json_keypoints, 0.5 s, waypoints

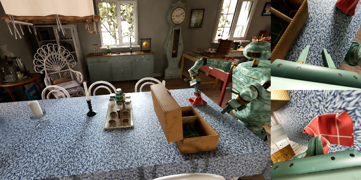R 475 -89 108, -18 58 -80, 24 -76 -60, 3. L 407 303 174, 25 -36 -90, -84 -55 -1, 40. Base. Camera 857 1073 683, 16 -88 -44, -99 -17 -3
{"right": {"points": [496.6, -158.4, 203.9, 472.6, -80.7, 114.9, 477.9, -97.8, 101.3]}, "left": {"points": [377.2, 346.5, 281.3, 382.1, 286.3, 173.4, 432.3, 319.1, 174.0]}, "base": [0.0, 0.0, 0.000]}

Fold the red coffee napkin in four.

{"right": {"points": [509.1, -193.4, 163.8, 482.2, -106.2, 85.1, 486.4, -119.9, 71.1]}, "left": {"points": [377.8, 346.2, 280.7, 382.7, 286.1, 172.7, 432.9, 318.9, 173.4]}, "base": [0.1, -0.2, -0.001]}
